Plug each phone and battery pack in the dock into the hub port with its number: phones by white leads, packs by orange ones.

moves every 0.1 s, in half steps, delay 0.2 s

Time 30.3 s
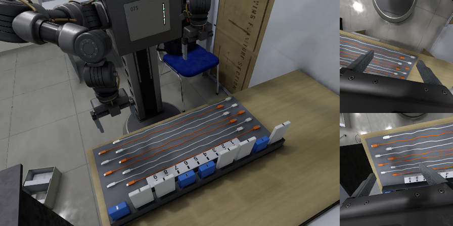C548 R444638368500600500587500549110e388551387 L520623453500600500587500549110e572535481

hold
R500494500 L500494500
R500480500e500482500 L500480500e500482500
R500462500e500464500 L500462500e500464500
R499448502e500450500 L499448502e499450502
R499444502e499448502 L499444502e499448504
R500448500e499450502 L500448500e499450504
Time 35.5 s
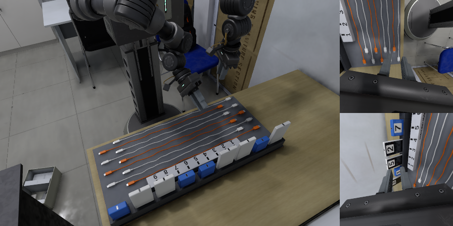C548 R524642387553553433459585534020e470552403 L543634426489599509478489597024e584545468

R515518506476464506500e482484489 L513516489502474499500e497506495
R511512505480470505500e508464515 L511512490502478499500e493496494
R509512506487476503500e502474507 L508508494502482499500e493492496
R505510503489480503500e463508469 L505508495501486498500e497498497
R503512503491480504500e426550437 L506508493501488498500
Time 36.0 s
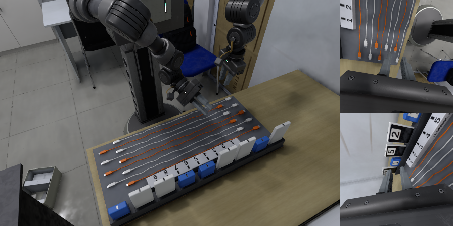C548 R529647389570542442449586499020e465557397 L547638423488599509455487588024e584548467

R502508499489482501500e420568435 L503508490500488500500
R503506497489482501500e431568448 L502508492502486501500
R506510500487480501500e452564471 L510512492502478499500
R509518505487480501500e467562483 L517520490503468497500
R506516502492486500500e482542491 L519524484503462497500
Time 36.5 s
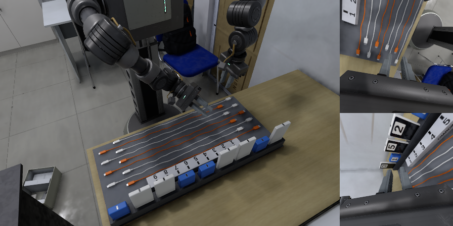C548 R529650389577539449447583484020e450568386 L548640421488599509445486582024e584549467

R502510499e491522495 L517526482505460497500
L517524484505460497500
L516522486503460497500
L516522486503458497500
L516522486503458497500
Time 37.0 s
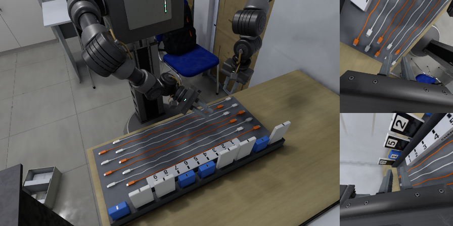C548 R530652389580537454448582476020e446576384 L552646418488599509421485560024e584554465

L516522486503460497500
L516522486503460497500
L516522486503460497500
L514522487503460497500
L514522487503460497500
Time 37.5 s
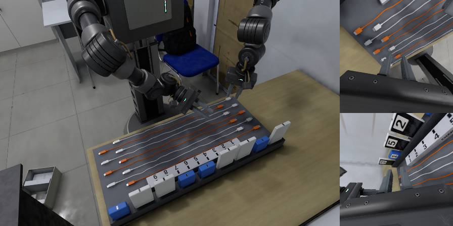C548 R530652389580537454448582476020e446576384 L556652414487599507405486528024e584560464

L514520487503460497500
L514520487503458497500
L512520487503460497500
L511522489503460497500
L511518489503460497500
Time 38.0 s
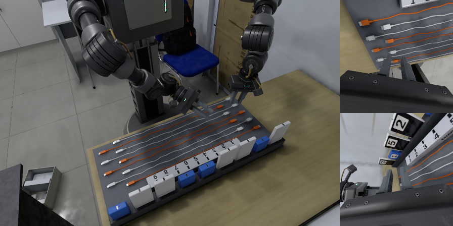C548 R530652389580537454448582476020e446576383 L560657411488599506401488493024e583566462

L511520489503460497500
L511518489503460495500
L511520490503460495500
L511518490501460496500
L511518490501458496500
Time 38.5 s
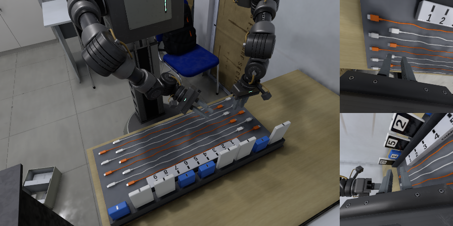C548 R530652389580537454448582476020e446576383 L563662408489599505409492459024e582571461

L511518490501458496500
L510518492503460497500e492510492
L511516490503460497500e490502491
L508516492503460497500e490502489
L506516491501458496500
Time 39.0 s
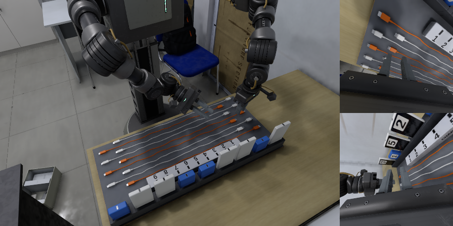C548 R530652389580537454448582476020e446576384 L565667406491600503428496430024e580576460

L508516492501458496500
L508516492501460496500
L508516494501460496500
L506514493501460496500
L505514495501458496500
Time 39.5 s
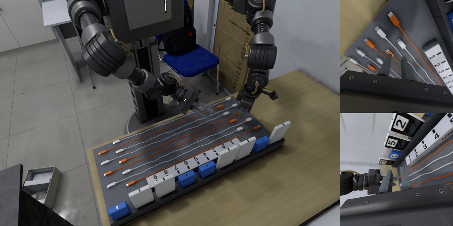C548 R530652389580537454448582476020e445576383 L568671403493600502457499410024e578578458

L506514493501460496500
L506514493501460496500
L505516495501460496500
L505514497501458496500e493502494
L505514495501458496500
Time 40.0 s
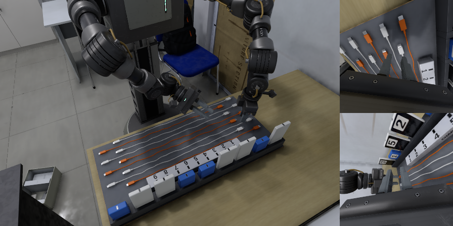C548 R530652389580537454448582476020e445576383 L569674402496600501491501400024e577583458

L505512495499460498500
L503512497499460498500
L505512497499460496500
L503514497501460496500
L503522497501470498500
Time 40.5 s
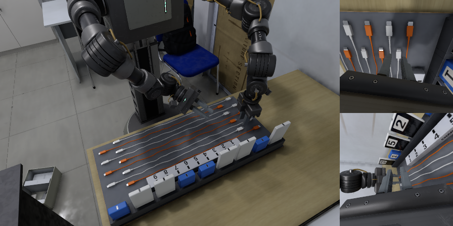C548 R530652389580537454448582476020e445576383 L570678401498600500526500403024e576585457

L503530495501484498500
L505526497501494498500
L502512499
hold
hold
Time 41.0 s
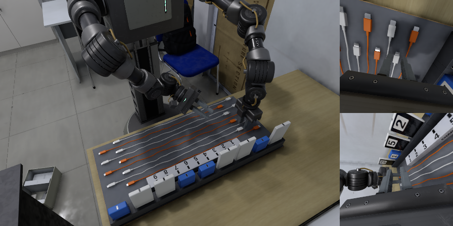C548 R530652389580537454448582476020e445576383 L571683400500600500543500410024e572590455

L500510500
L502520501
L502526501
L502522499
L501516498
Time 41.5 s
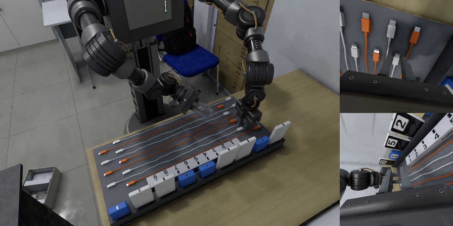C548 R530652389580537454448582476020e445576383 L571686400500600500543500410024e571591455

L500508500
L500504500
hold
L500500500500500500475
hold
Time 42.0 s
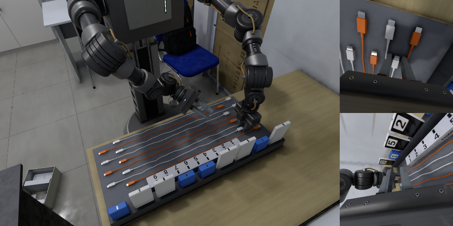C548 R530652389581537454448582476020e445576383 L572689400500600500543500410024e569593455

hold
hold
hold
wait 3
R520506526e501530504 L496474501497500503500
R542514551e508564510 L491448502495500509500
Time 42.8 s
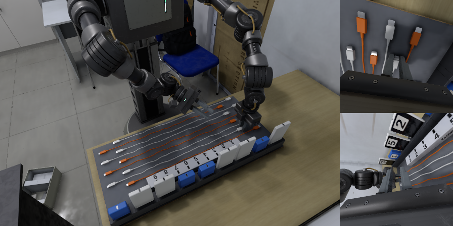C548 R530652389581537454448582476020e445576383 L572689400500600500543500410015e569594454

R565526567e511598522 L487434503490500520500
R575532559e515610531 L482440506488500530500
R575538537e515600535 L476450504484500535500
R565538511e518572534 L470456502484500535500
R540524498498498499500 L468464502484500535500
